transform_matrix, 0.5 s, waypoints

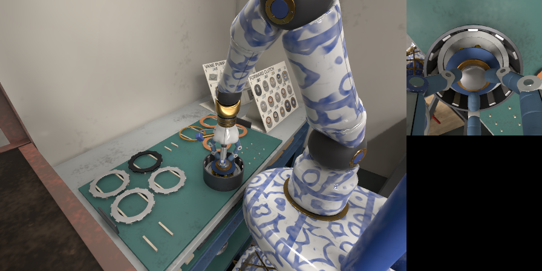R 355 11 95, 1 0 -100, 50 -87 1, 36, tips 0 -27 146, 22 12 145, -22 12 145. Base. Camera 40 482 562, 55 -63 -54, -76 -65 -1
matrix: 0.866 0.500 0.015 0.355 0.500 -0.866 -0.004 0.011 0.011 0.011 -1.000 0.095; gripper: 0.036; thumb: 0.000 -0.027 0.146; index: 0.022 0.012 0.145; middle: -0.022 0.012 0.145
base: 0.000 0.000 0.000

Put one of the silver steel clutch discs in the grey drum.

matrix: 0.866 0.499 0.008 0.355 0.499 -0.866 0.000 0.011 0.007 0.004 -1.000 0.108; gripper: 0.052; thumb: 0.000 -0.033 0.146; index: 0.029 0.017 0.146; middle: -0.030 0.017 0.147
